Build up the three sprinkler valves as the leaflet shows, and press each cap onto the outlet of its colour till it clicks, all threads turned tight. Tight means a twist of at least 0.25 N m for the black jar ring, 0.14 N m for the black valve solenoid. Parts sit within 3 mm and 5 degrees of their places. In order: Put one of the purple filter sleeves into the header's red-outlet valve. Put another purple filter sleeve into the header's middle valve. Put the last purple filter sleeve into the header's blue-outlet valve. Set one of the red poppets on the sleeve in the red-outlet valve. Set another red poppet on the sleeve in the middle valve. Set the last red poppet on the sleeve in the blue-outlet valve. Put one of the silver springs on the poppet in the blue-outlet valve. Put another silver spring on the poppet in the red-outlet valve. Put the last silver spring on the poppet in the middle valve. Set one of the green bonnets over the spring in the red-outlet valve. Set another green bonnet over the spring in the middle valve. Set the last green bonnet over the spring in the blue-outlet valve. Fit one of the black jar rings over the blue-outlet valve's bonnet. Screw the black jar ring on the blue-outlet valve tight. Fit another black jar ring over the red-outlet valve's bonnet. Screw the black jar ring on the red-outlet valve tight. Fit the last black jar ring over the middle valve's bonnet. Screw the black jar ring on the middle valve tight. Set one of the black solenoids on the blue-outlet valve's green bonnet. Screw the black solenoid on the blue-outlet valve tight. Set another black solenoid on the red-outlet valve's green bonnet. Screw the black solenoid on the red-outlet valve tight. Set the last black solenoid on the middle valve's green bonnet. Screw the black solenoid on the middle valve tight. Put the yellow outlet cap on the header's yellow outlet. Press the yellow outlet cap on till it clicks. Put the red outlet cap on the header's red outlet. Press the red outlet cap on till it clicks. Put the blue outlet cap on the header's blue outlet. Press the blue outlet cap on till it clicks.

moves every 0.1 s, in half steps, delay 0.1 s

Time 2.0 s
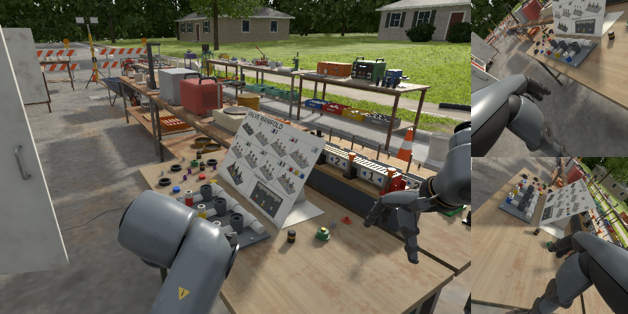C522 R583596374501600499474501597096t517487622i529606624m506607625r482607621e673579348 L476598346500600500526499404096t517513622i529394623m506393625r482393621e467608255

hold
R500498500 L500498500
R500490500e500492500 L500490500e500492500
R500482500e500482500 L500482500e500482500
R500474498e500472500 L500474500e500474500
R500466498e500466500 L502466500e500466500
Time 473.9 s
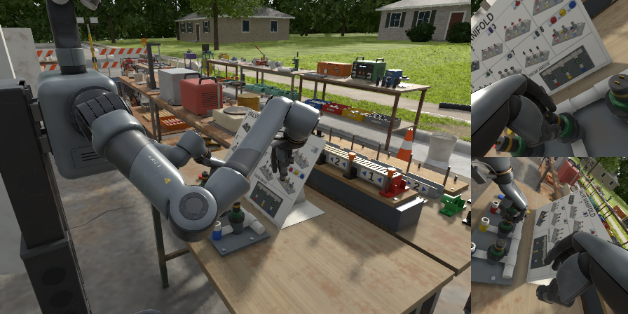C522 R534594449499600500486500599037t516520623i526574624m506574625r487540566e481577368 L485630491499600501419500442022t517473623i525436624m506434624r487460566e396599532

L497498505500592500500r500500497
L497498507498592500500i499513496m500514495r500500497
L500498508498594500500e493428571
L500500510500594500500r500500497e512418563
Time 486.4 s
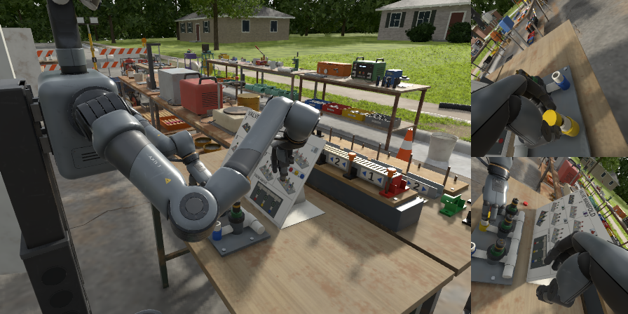C522 R534594449499600500486500599037t516520623i526574624m506574625r487540566e481577368 L468639482499600501422499563026t516475623i525434625m506432624r487458556e383582556

hold
hold
L493510497
L491516494500500498500
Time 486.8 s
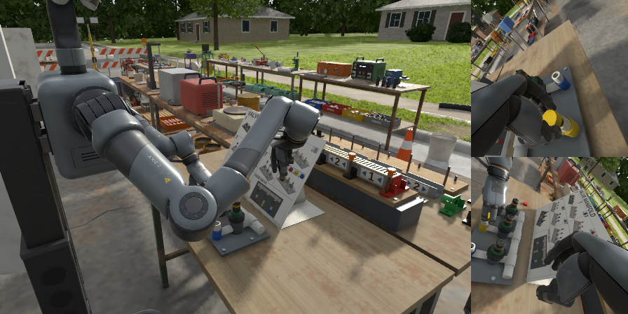C522 R534594449499600500486500599037t516520623i526574624m506574625r487540566e481577368 L467640482499600500422499563026t516475623i525434625m506432624r487458556e382582556

L493516495499500496500
L496512499
L498514500500500498500
L500518500t503483496i499509498r500499500
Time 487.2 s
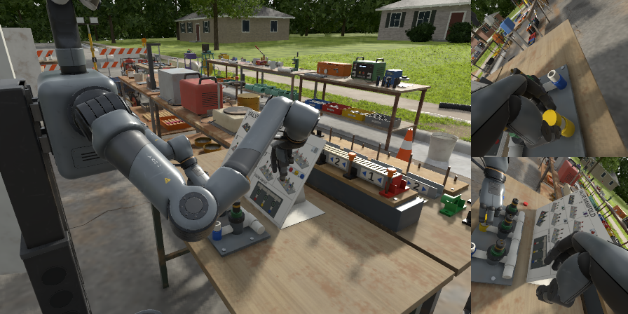C522 R534594449500600500486500599037t516520623i526574624m506574625r487540566e481577368 L466642481502600500422502563026t516476623i525434625m506432624r487458556e380584555

L500522502
L500518502
L498510500
hold
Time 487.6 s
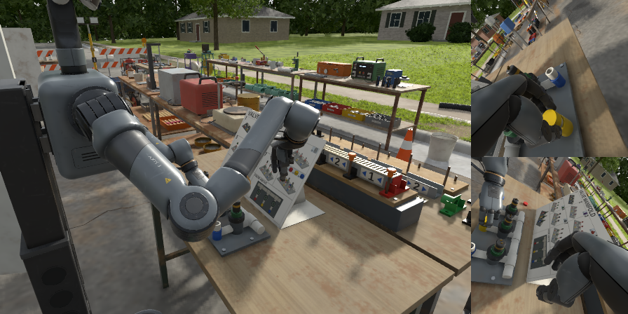C522 R534594449500600500486500599037t516520623i526574624m506574625r487540566e481577368 L466645481502600500422502563026t517475623i525434625m506432624r486457556e380585554

L498506500
hold
Lt502487497i499507498m500506498
Lt500496499i500502499m500502499
Lt500501500i500499500m500499500
L498506502500498500500t500501500i500499500m500499500
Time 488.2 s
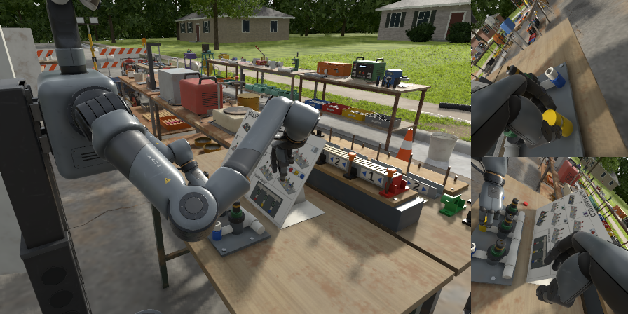C522 R534594449499600500486500599037t516520623i526574624m506574625r487540566e481577368 L466645481502600500422502563027t517476623i525434625m506432624r486457556e380585554

Lt500502500i500498500m500498500
Lt500502500i500498500m500498500
L498500500500498500500t500504500i500496500m500496500
Lt500502500
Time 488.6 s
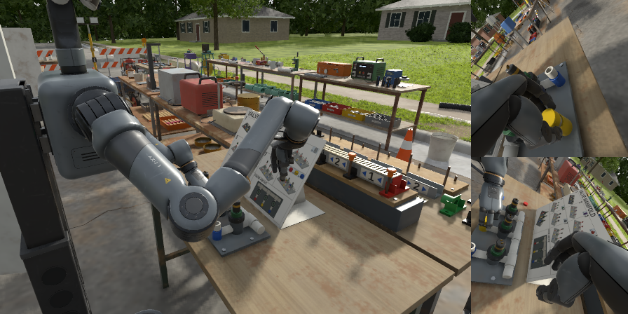C522 R534594449499600500486500599037t516520623i526574624m506574625r487540566e481577368 L466646481502600500422502562032t517478623i526431625m506429624r486457556e379586554

L500498500i500498500m500498500
L502486500500502502500i500497500m500501500r500502504
L502474500501504504500i500498500m500501500r500501505
L506472499r500501505
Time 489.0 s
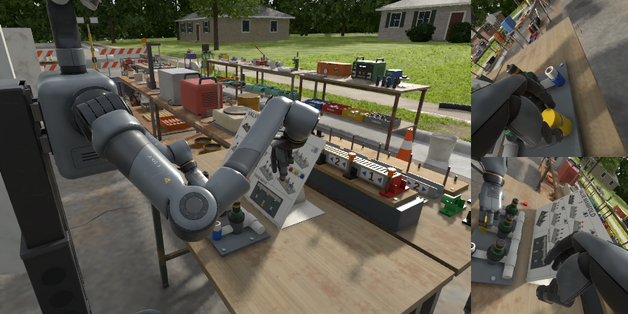C522 R534594449500600500486500599037t516520623i526574624m506574625r487540566e481577368 L466644481501600500422501562037t517480623i526427625m506427624r487458558e381584555

L510476500498500502500r500501506
L506486499r500501505
Lr500501504
hold
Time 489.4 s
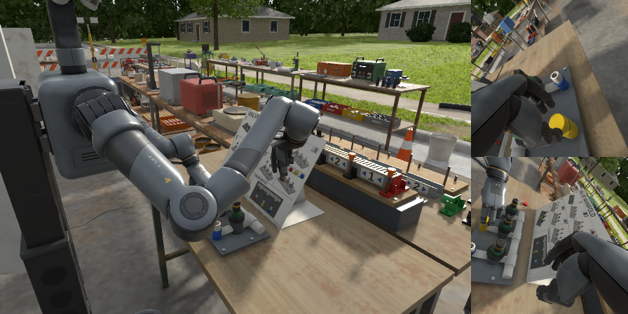C522 R534594449499600500486500599037t516520623i526574624m506574625r487540566e481577368 L468640481500600500422500563037t517480623i526427625m506427624r487460565e383583556

hold
L500500500502500500500t500495500i499506499m500504500
L500502500i499506499
L498502500i500505500m500504500
Lt500496500i500503500m500504500
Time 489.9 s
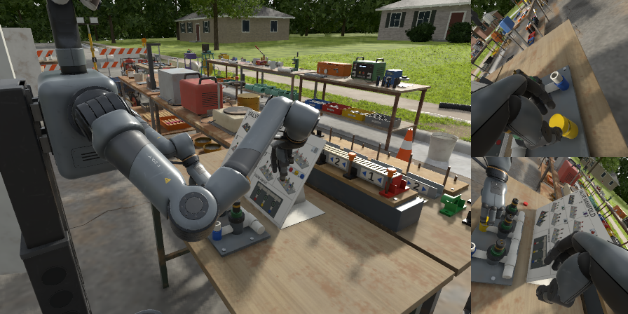C522 R534594449499600500486500599037t516520623i526574624m506574625r487540566e481577368 L468640481500600500422500563029t517476623i525432624m506431624r487460566e383583556

L498502500i500503500m500504500
L498502500t500496500i500504500m500504500
L498502500t500496500i500504500m500504500
L498502500500502500500t500496500i500504500m500504500
